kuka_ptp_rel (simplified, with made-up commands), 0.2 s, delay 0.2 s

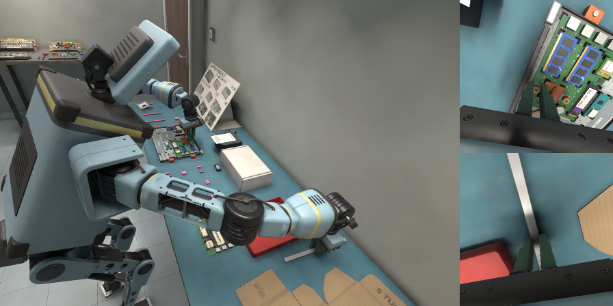R joints 116 62 -95 45 95 -82 2, 538 -647 16, 0 0 -100, -33 -94 0, 12. L joints 122 32 -99 94 90 -82 -33, 543 151 36, 0 0 -100, -100 8 0, 12. Torso joints 356. Base. Camera -27 -762 713, 56 59 -58, 76 -64 9

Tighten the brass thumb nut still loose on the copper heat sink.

R: PTP_REL {A1 -0.16, A2 -0.06, A3 -0.01, A4 -0.14, A5 0.07, A6 0.10, A7 -0.09}
R: GRIP(0.0)
L: PTP_REL {A1 -0.17, A2 -0.05, A3 0.06, A4 0.13, A5 -0.22, A6 0.11, A7 -24.50}
L: GRIP(0.2)
